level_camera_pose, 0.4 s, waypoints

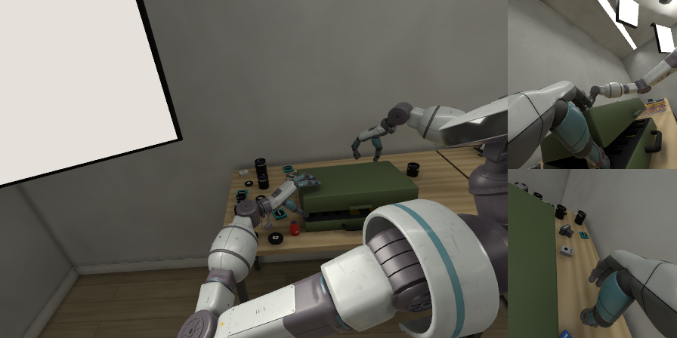R 450 698 1178, -1 100 -1, -79 -1 61, 61, tips 21 17 153, 33 99 155, 9 99 155. L 129 671 868, 82 53 23, -42 82 -39, 111, tips 21 8 153, 30 -123 155, 6 -123 154. Base. Camera 1601, -7 51 86, 99 14 0
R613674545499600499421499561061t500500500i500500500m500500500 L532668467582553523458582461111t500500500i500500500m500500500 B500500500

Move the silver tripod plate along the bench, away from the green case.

R571676543498600499410499543062m500501500 L532668467582552523458582461106t501496501
